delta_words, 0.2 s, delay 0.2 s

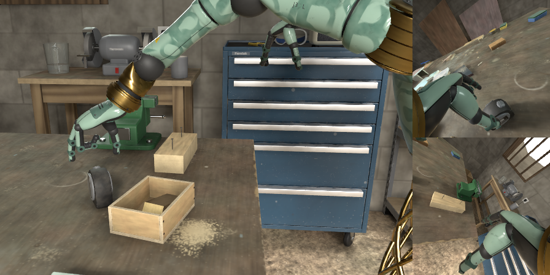R 166 102 875, 0 100 0, -64 0 77, 81, tips 13 -10 103, 18 89 104, 3 90 105. L -213 249 693, -11 97 23, 89 0 46, 48, tips 13 2 104, 13 -80 105, 5 -36 62. Camera 352, 0 30 95, 100 0 0

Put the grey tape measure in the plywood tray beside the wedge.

R right 0 tipaway 0 L down 19 tipaway 0 close 19t500487500i500513500m500500500
